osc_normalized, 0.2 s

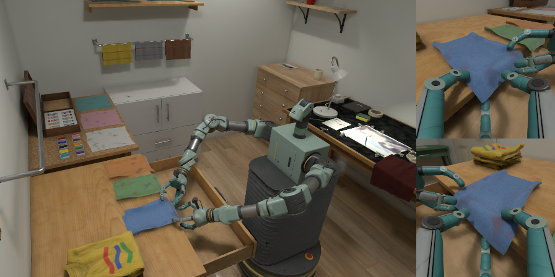R 739 -40 803, 63 66 -40, 48 -74 -47, 66, tips 0 -41 146, 35 20 146, -35 20 146. L 738 75 805, 66 -64 -39, -46 -76 46, 65, tips 0 41 146, 35 -20 146, -35 -21 146. Base. Camera 1115 1023 1822, -40 -76 -50, -89 44 4

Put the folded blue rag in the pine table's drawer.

[0.014, 0.009, 0.001, 0.000, 0.000, 0.000, 0.08, 0.000, 0.000, 0.000, 0.000, 0.000, 0.000, 0.000, 0.000, 0.000, 0.017, -0.003, -0.001, 0.000, 0.000, 0.000, 0.08, 0.000, 0.000, 0.000, 0.000, 0.000, 0.000, 0.000, 0.000, 0.000, 0.000, 0.000, 0.000]
